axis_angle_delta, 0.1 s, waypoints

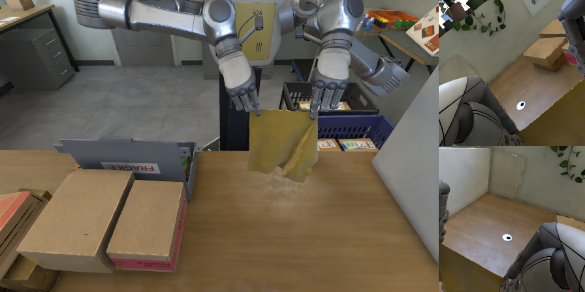R 616 4 350, -1 38 -93, 100 3 1, 0, tips 17 44 135, 19 55 136, 7 48 68, -11 46 60. L 630 146 354, 13 -3 -99, -97 20 -14, 0, tips 17 -42 135, 18 -57 136, 7 -47 74, -11 -44 66. Base. Camera 1099 -71 682, -72 -3 -69, -3 100 -1

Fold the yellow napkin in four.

right position: 0.0 -0.1 0.0; rotation: 0.87 0.21 -0.44 0.7; thumb: 0.3 2.4 -0.9; index: 0.3 -2.1 -1.0; middle: 0.0 0.0 0.0; ring: 0.0 -0.1 0.1
left position: 0.1 0.9 0.0; rotation: 0.29 0.63 -0.72 0.8; gripper: 0.0; thumb: 0.1 -0.8 -0.2; index: 0.1 0.7 -0.2; middle: 0.0 0.0 0.2; ring: 0.0 0.0 0.1
base: 0.0 0.0 0.0
